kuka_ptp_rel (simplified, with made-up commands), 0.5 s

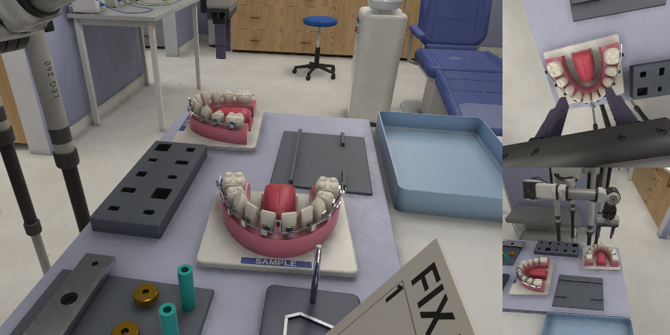R joints 0 109 -82 113 -69 90 89, 462 374 197, 0 0 -100, 42 -91 0, 60. Torso joints 629. Base. Camera 983 -380 414, -44 75 -49, 86 51 1

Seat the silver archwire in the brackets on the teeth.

END
